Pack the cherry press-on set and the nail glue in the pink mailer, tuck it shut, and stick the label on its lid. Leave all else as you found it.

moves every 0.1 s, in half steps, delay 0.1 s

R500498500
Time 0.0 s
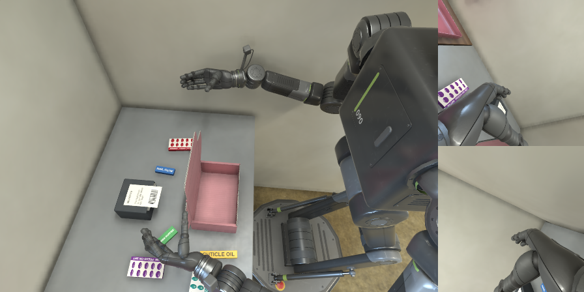C555 R477645415433483428426518565096t515488623i521606624m504606625r487607622l472604602e603662415 L461668304464483592592477531096t515512623i521394624m504394625r487393622l472396602e568654235

Rm500498500
Ri498500500m500481499r500489501l500498501
Ri496500500m500456485r500458494l502476507 L500498500
Ri495500500m502445462r502437467l506446496
Rm502460457r503450448l507440468
Ri498500500m502483470l505463455
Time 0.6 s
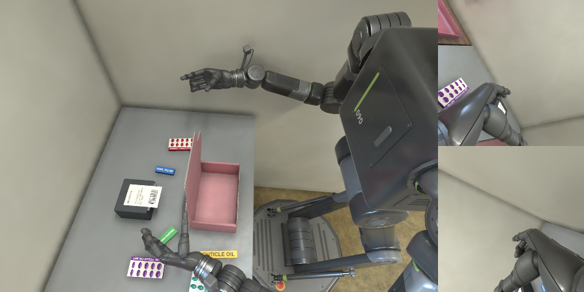C555 R478645415433483428426518565075t515488623i517605624m505552599r489549602l476561605e603662415 L461668304464483592592477531096t515512623i521394624m504394625r487393622l472396602e568654235

Rl501489465
Rm500499494l500500486
R499500498i500499500m500500495r500501495l500501494 Lr500501500
R489516479497506499500t500501500 L516490501494502501500t500494501i500506501m500506500r500506500l500504502
R473540444494516497500t500512503i500489503m500500497r500500496l501500497 L539476502484504499500t500489501i500511501m500512500r500512500l500509504
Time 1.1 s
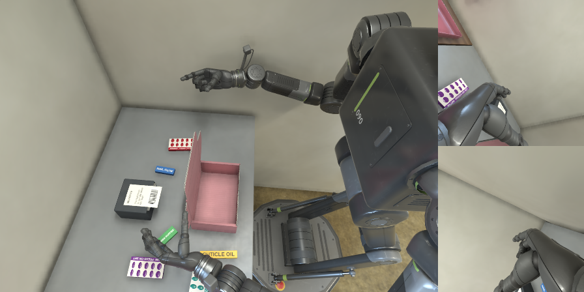C555 R477645415433483428426518565071t515488623i515604624m506543575r490540568l478539561e603662415 L461668304464483592592477531096t515512623i521395624m504394625r487394622l472396602e568654235

R463564425495522491500t500503501i500498501m500500499r500500499l500500499 L559464501475508500500t500489501i500512501m500512500r500512500
R465576428502524486500 L563460499473508501500t500488500i500512500m500512500r500512500
R474580459511520478500m500500501 L561464500471510501500t500488500i500511500m500512500r500512500l501505503
R486578496517516473500e481510422 L556466500473510501500t500488500i500511500m500512500r500512500l501510503
R496574522524510467500e489504465 L551470498471510501500t500488500i500511500m500512500r500512500l500515502
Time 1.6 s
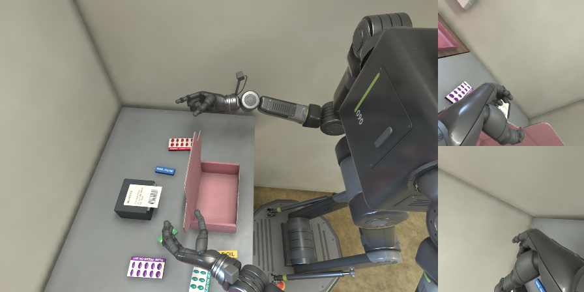C555 R470661402421491440440523576066t515491624i515602625m506543574r490540566l478539559e598667395 L475661304470502595594483530064t515493624i521415626m504414625r488414622l472407607e576649225

R502568533524506465500e493500495 L546476496473510501500t500499500i500502500m500503500r500505500l500510501
R502560530527504465500e491500505 L537482494473510501500t500492499i500504499m500502499r500505500l500507500
R501552524528504467500e489500510 L533486490473510501500t500499500i500504500m500503500l500502500
R498544514528502467500e489500513 L527488488474512502500t500496500i500505500m500505500r500503500l500503500
R497538508528502467500e486500516 L527488488474512502500i500501500m500500501l500502500
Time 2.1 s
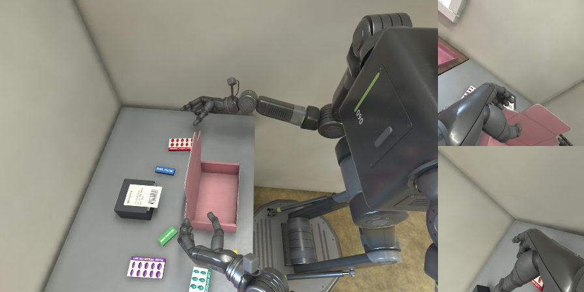C555 R470678408420525445450521584066t515491624i515602625m506543574r490540566l478539559e596667392 L485658302477524594596490526045t515484624i521424625m504423625r488424622l472421609e578638214

R497534504529500469500e486498521 L525488487473512501500t501485498i500506499m500502499
R498534501529500469500e484498526 L522488491473512501500t500498500i500501500m500502500
R497530499530498471500e482496534 L519486490473512501500t500495500i500504500m500504500
R496530497529498469500e478494541 L518488491473512501500t499506501i500498501m500501501
R495530496531498468500e474492545 L517486489473512501500i500498500
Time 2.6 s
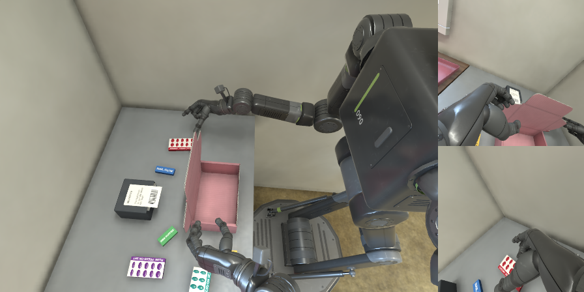C555 R470687409431557455454513588066t515491624i515602625m506543574r490540566l478539559e593667398 L491656299486544589598496518034t515477624i521428625m504427625r488425622l472423609e574624204

R495530496529498469500e469490548 L515488490473512501500m500499500
R495530496530498471500e465490536 L515488490473512501500
R495532496530498471500e460494514 L515488490473512501500
R488542490525500475500e458498493 L515486490474514502500
R476556485518500482500e456498485 L513488491476512501500
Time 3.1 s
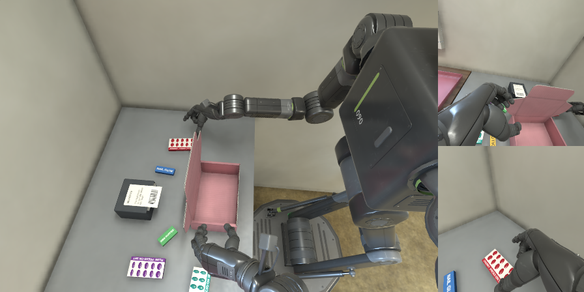C555 R470696408449581472455502589066t515491624i515602625m506543574r490540566l478539559e585665406 L495654296494563578600499509040t515481625i521426625m504426625r488425622l472423609e570610199

R477550487e465496494 L511490494480510501500
R486528494503498496500
hold
hold
hold
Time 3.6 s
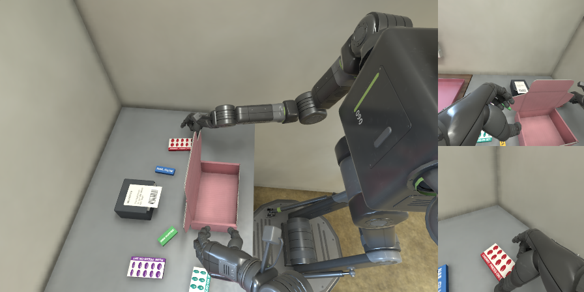C555 R466704406454586477454500589066t515491624i515602625m506543574r490540566l478539559e579664405 L497653294497571571600500503040t515481625i521426625m504426625r488425622l472423609e568605198

hold
hold
L499496503
hold
hold
R501500502
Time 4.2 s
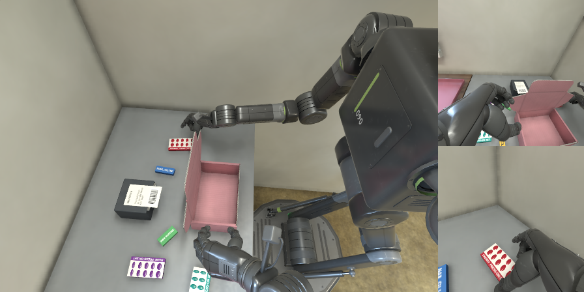C555 R466704406454585476454500589066t515491624i515602625m506543574r490540566l478539559e579664405 L497652294497571571600500503040t515481625i521426625m504426625r488425622l472423609e568605198

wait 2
R491518496501504497500t500504500i500497500e487498500
R482536487501506497500t500505500i500496500e472494499
R476546485t500505500i500495500e466494495
R476544488t500505500i500495500e470494498
R480536492t500505500i500494500e476496497
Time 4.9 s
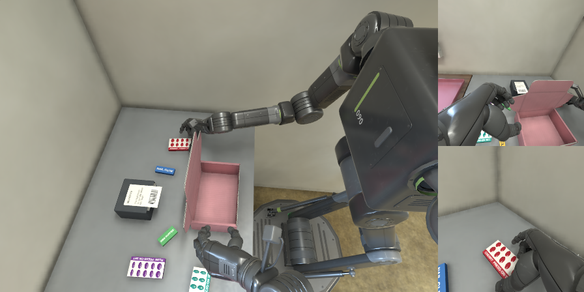C555 R463711404454586478457500590058t515497624i516596625m506543574r490540566l478539559e575663405 L497652294497571571600501503040t515481625i521426625m504426625r488425622l472423609e568605198

R486526494t500505500i500495500e481496494
R494512497t500505500i500495500
Rt500505500i500494500
R501500502t500505500
Rt500505500i500495500
